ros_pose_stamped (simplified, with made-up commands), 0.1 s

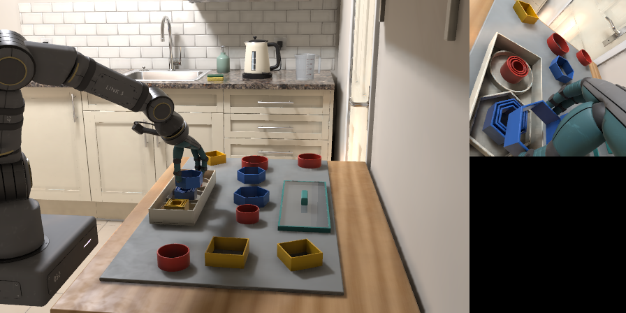R 399 233 87, 0 -1 -100, 52 85 -1, 56, tips 13 4 105, 17 73 105, 4 73 105. Base. Camera 668 -943 487, -13 95 -28, 99 13 -1
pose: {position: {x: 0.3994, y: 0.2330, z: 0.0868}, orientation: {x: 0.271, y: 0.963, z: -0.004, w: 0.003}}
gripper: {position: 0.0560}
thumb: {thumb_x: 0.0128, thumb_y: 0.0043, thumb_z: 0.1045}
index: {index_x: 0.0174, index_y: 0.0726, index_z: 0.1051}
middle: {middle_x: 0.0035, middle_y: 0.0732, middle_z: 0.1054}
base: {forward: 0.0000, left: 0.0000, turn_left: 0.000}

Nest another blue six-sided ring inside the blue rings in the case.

pose: {position: {x: 0.3840, y: 0.2548, z: 0.0765}, orientation: {x: 0.265, y: 0.964, z: -0.003, w: 0.002}}
gripper: {position: 0.0411}
thumb: {thumb_x: 0.0127, thumb_y: 0.0127, thumb_z: 0.1045}
index: {index_x: 0.0171, index_y: 0.0663, index_z: 0.1051}
middle: {middle_x: 0.0036, middle_y: 0.0701, middle_z: 0.1053}
